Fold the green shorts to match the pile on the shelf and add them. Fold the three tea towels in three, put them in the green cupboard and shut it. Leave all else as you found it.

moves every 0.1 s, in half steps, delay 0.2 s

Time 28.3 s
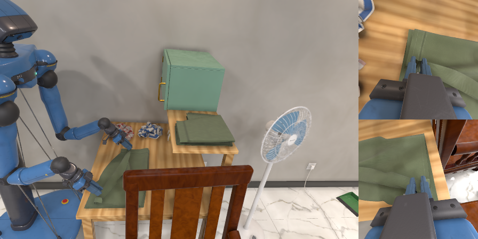C528 R425717449569572507510500401015e313708457 L444719548566574507511500401016e334709558

R494496498 L492496501500500500496
R486492495500500500508 L480492499500500500510
R479490493498500504500 L474490500500500502507
R475492494499500508514 L470490502500500504518
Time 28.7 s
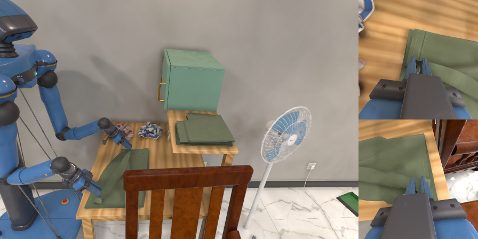C528 R425717449569572507510500401015e313708457 L443719548566574507511500401016e333709558

R475496494499500512500 L472492502500500504500
R475498494499500514515 L472494500500500506513
R477498494497500514500 L472494500499500508500
R477498494497500514500 L472492500498500506500
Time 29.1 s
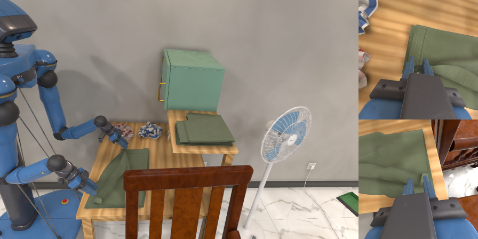C528 R420715448565576507510500401029e312708457 L437717548565576507511500401023e330710559

R484498497499500510500 L480494501500500504500
R494498498500500504500
hold
R500500500
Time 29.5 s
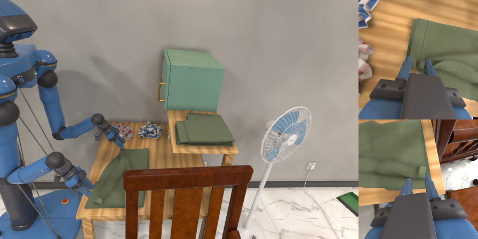C528 R415715447557582506510500401035e315709457 L431716548561579507511500401036e328710559

hold
hold
R500498500 L500498500
R500488500e500490500 L500488500e500490500
R500474500e500474500 L500474500e498474500
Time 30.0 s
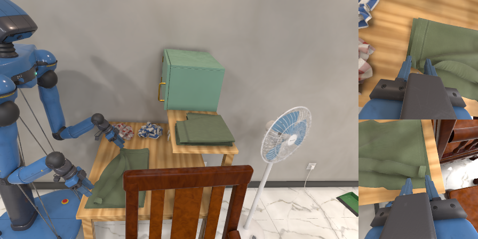C528 R415715447557582506510500401035e315709457 L431716548561579507511500401036e328710559

R500460500e502462500 L500460500e500462500
R498450500e506460500 L498450500e504458500
R498452500e506460500 L500450500e504458500
R500456500e504460500 L500456500e502460500
